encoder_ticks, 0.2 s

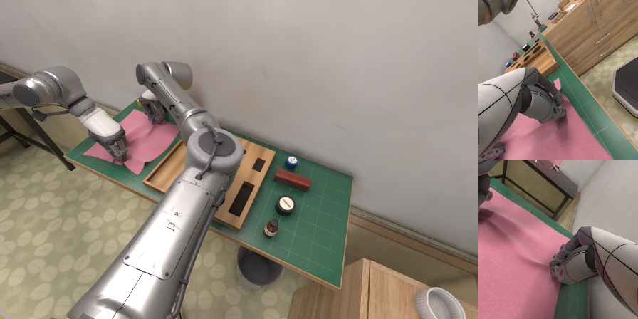R joints 80 13 -66 61 96 -58 -32, 695 166 17, 0 1 -100, 3 100 1, 0, tips 18 46 133, 25 57 136, 6 57 133, -11 47 60. L joints 39 59 -38 126 92 -70 -29, 506 170 17, 0 -3 -100, 2 100 -3, 0, tips 17 -44 135, 24 -65 133, 7 -54 136, -11 -44 63. Torso joints 680. Base. Camera 252 -315 574, 59 19 -78, 41 -91 9
2958,2193,1292,2745,3140,1392,1686,0,18,46,133,25,57,136,6,57,133,-11,47,60,2494,2722,1621,3477,3099,1256,1714,0,17,-44,135,24,-65,133,7,-54,136,-11,-44,63,680,0,0,2048

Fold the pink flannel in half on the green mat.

2957,2200,1295,2755,3139,1394,1688,0,17,45,131,25,59,134,7,64,134,-11,44,65,2494,2720,1619,3474,3099,1256,1714,0,21,-75,120,24,-62,132,5,-37,127,-11,-45,61,679,0,0,2048
